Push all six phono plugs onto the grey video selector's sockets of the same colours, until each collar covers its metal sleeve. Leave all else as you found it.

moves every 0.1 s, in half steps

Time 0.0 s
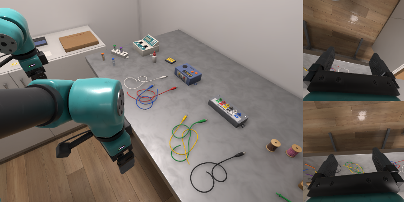C545 R476605305500600500439500579094 L402598373500600500440500580094

R500500500500500500460
R507500504500502500460
R517502512500502500460
R531504520501504499460
R542504529503506497460
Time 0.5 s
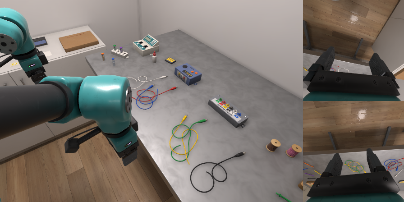C545 R481605308501600501441500581062 L402598373500600500440500580094

R556506538503508497466
R566508545501508496500
R574510551501510496500
R581510555503510494500
R585510556504510493500
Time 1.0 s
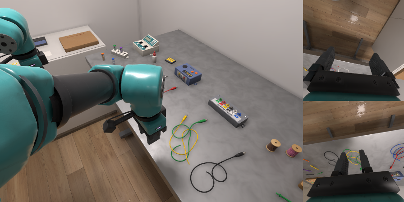C545 R501608322505600502448500586032 L402598373500600500440500580094

R584510555503510492500
R585510556503510492500
R584512558506512492500
R585514559507512490500
R585518556507510490500
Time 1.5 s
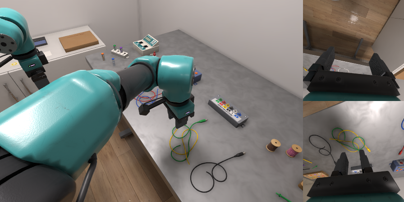C545 R524611337512599506458500591032 L402598373500600500440500580094

R584528558507510490500
R581536558507512490500
R574544553504512490500
R562550546504510490500
R549554539503508492500
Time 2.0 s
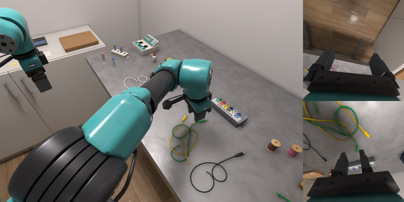C545 R544622351520598508467499594032 L402598373500600500440500580094

R536550529502506493500
R524542522500506494500
R515530513500504494500
R510520510
R507510504
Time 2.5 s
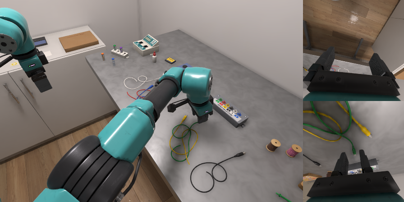C545 R549631355524597507471500596032 L402598373500600500440500580094

R503506503
hold
hold
hold
R504508501500502500485
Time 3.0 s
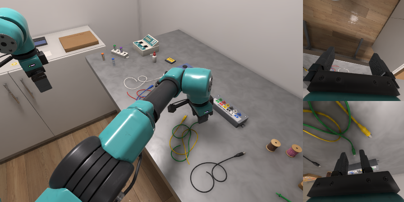C545 R549631355525597508470500596032 L402598373500600500440500580094

R508516503501504499500
R511524503
R510524502
R506524503500502500500
R501514501
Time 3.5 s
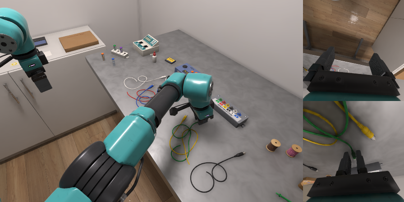C545 R552637356525596508473499596017 L402598373500600500440500580094

R500510500
hold
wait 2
R499502501
R499504501
R500506500
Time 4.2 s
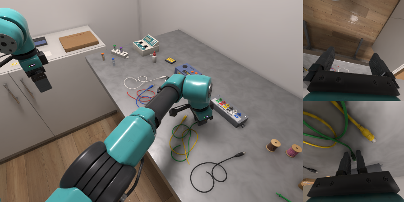C545 R551638356525596508473500596017 L402598373500600500440500580094

R501506499
R500508500
R500508500
R500500500
hold
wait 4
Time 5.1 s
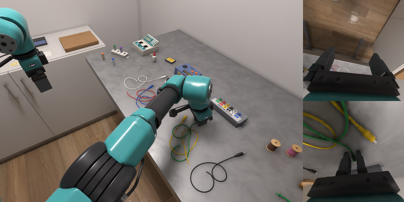C545 R552639356525596508473500596017 L402598373500600500440500580094

R500502500499500499483
hold
R499502501
hold
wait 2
R500498500501500501500
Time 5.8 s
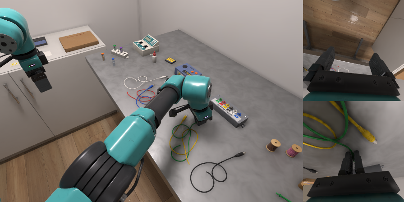C545 R551639356526596507473500596009 L402598373500600500440500580094

R499494501504502501500
R499486501507506502500
R496482501511512506500
R497476503517518509500
R497474503521522510500
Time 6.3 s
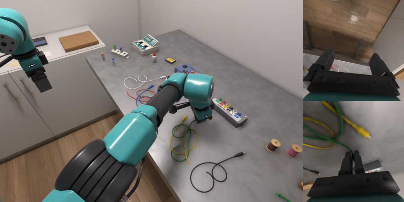C545 R551635357523596513482491598009 L402598373500600500440500580094

R497468506524524510500
R497466506525526512500
R497468506525528512500
R500466506525528512500 L503500500500500500460
R501464507525526512500 L513500504500502500460
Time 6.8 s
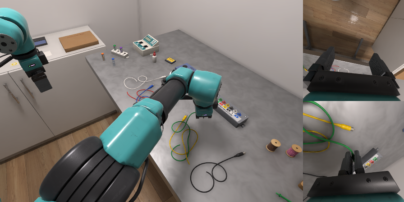C545 R550626358519593530508468594009 L402598373500600500440500580091

R503464509527526513500 L525502509501502499460
R504466510527526513500 L541504513503504497460
R507466510525526512500 L555504516501504496460
R508466511525528512500 L570504521501506496468
R511468514527528513500 L582504524503506494500
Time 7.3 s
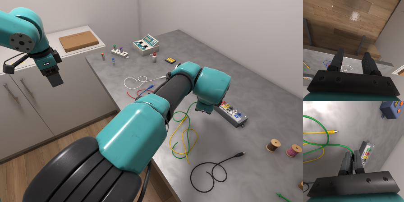C545 R551617361519586548536449578009 L415599377503600501443501582046

R515470519527526513500 L590508527504506493500
R518474521527524513500 L596508530504508490500
R521480522525524512500 L599508530504508490500
R524484522527526510500 L599508530504506490500
R524488524528526512500 L599508530506504492500
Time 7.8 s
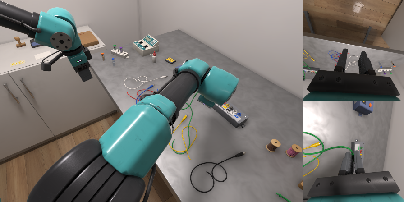C545 R557611366523574563559438552009 L441601385510599504448502585032

R525492526528524515500 L600508528507504490500
R525496523528524515500 L599508530506504489500
R527500522527524513500 L600508531507504487500
R525500520525524515500 L600508528507504487500
R525506520527524516500 L600508528507504487500
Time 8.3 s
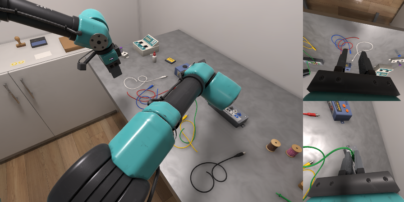C545 R563610373530561574576438520009 L469603393520598509452502588032

R524506519527522516500 L599508530507502487500
R524510519528522517500 L600510531509502486500
R521512516528522517500 L601510530510502485500
R520516514528522517500 L601512530509500483500
R520518512527522519500 L601516530507500485500
